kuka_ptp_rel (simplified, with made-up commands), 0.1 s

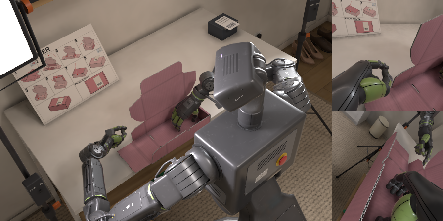R joints 53 47 -70 110 75 -53 -32, 423 -92 818, 16 0 -99, 10 99 1, 60, tips 14 11 124, 20 89 125, 4 82 125, -13 85 122, -27 87 109. L joints 31 49 -38 93 95 -47 12, 493 159 848, -20 -70 -68, -96 28 0, 0, tips 33 -79 95, 29 -110 122, 6 -40 65, -10 -37 61, -22 -37 56. Torso joints 391. Base. Camera -431 566 2017, 58 -38 -72, -62 -78 -9

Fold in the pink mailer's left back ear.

R: GRIP(45.0)
R: SET_thumb({thumb_x 0.0, thumb_y -2.0, thumb_z 0.0})
R: SET_index({index_x 0.0, index_y 1.0, index_z 0.0})
L: PTP_REL {A1 -1.50, A2 0.21, A3 -0.69, A4 2.38, A5 -2.07, A6 1.81, A7 2.01}
